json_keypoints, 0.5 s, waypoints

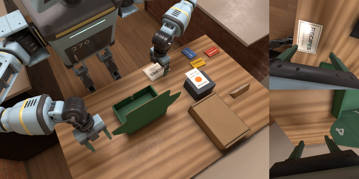R 546 -211 956, 42 2 -91, -3 100 0, 70. L 348 256 867, -1 -1 -100, 100 -3 -1, 110. Base. Camera 765 -144 1668, -42 23 -88, 57 82 -6
{"right": {"points": [495.5, -212.6, 1064.8, 547.0, -255.6, 955.6, 544.2, -165.7, 955.9]}, "left": {"points": [348.6, 257.3, 987.2, 412.5, 254.4, 866.7, 282.9, 258.1, 867.7]}, "base": [0.0, 0.0, 0.000]}

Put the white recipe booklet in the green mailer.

{"right": {"points": [497.3, -212.5, 1064.8, 548.5, -255.5, 955.5, 544.6, -165.6, 955.3]}, "left": {"points": [324.2, 274.1, 962.2, 387.8, 268.8, 841.7, 258.5, 278.3, 842.7]}, "base": [0.1, 0.1, 0.000]}
